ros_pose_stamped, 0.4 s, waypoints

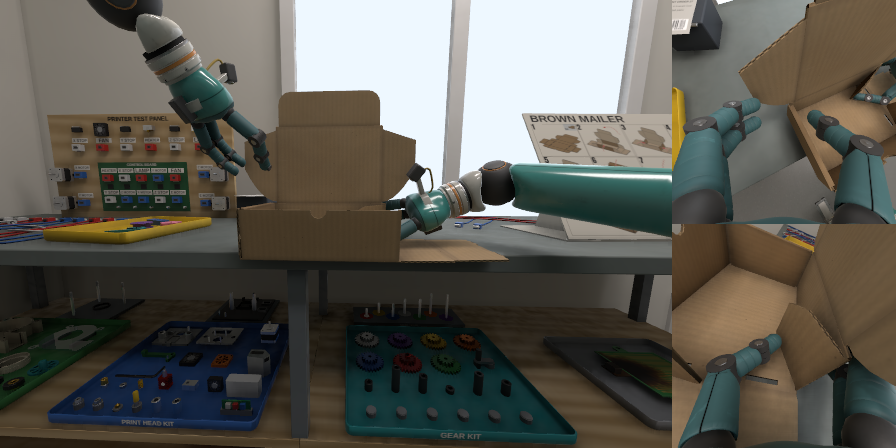R 633 -30 817, 6 92 -38, 94 8 34, 26, tips 0 -11 143, 12 37 147, -12 26 148. L 624 169 941, 63 -31 -71, -48 -88 -3, 52, tips 0 35 145, 12 -34 146, -12 -34 147. Base. Head 2 8. Camera 178 3 897, 99 3 -14, 3 -100 0
right_pose: {position: {x: 0.6333, y: -0.0305, z: 0.8172}, orientation: {x: -0.488, y: -0.671, z: -0.473, w: 0.298}}
right_gripper: {position: 0.0257}
right_thumb: {thumb_x: 0.0000, thumb_y: -0.0113, thumb_z: 0.1431}
right_index: {index_x: 0.0115, index_y: 0.0373, index_z: 0.1469}
right_middle: {middle_x: -0.0115, middle_y: 0.0256, middle_z: 0.1481}
left_pose: {position: {x: 0.6239, y: 0.1694, z: 0.9406}, orientation: {x: 0.896, y: -0.232, z: 0.370, w: 0.080}}
left_gripper: {position: 0.0516}
left_thumb: {thumb_x: 0.0000, thumb_y: 0.0351, thumb_z: 0.1453}
left_index: {index_x: 0.0115, index_y: -0.0336, index_z: 0.1465}
left_middle: {middle_x: -0.0115, middle_y: -0.0336, middle_z: 0.1467}
base: {forward: 0.0000, left: 0.0000, turn_left: 0.000}
head: {pan: 0.035, tilt: 0.140}

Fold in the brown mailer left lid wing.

right_pose: {position: {x: 0.6341, y: -0.0344, z: 0.8037}, orientation: {x: -0.493, y: -0.675, z: -0.465, w: 0.291}}
right_gripper: {position: 0.0282}
right_thumb: {thumb_x: 0.0000, thumb_y: -0.0167, thumb_z: 0.1450}
right_index: {index_x: 0.0115, index_y: 0.0366, index_z: 0.1468}
right_middle: {middle_x: -0.0115, middle_y: 0.0169, middle_z: 0.1461}
left_pose: {position: {x: 0.6486, y: 0.1881, z: 0.9568}, orientation: {x: 0.886, y: -0.319, z: 0.304, w: 0.140}}
left_gripper: {position: 0.0517}
left_thumb: {thumb_x: 0.0000, thumb_y: 0.0355, thumb_z: 0.1459}
left_index: {index_x: 0.0115, index_y: -0.0341, index_z: 0.1469}
left_middle: {middle_x: -0.0115, middle_y: -0.0339, middle_z: 0.1473}
base: {forward: 0.0000, left: -0.0004, turn_left: 0.000}
head: {pan: 0.034, tilt: 0.139}
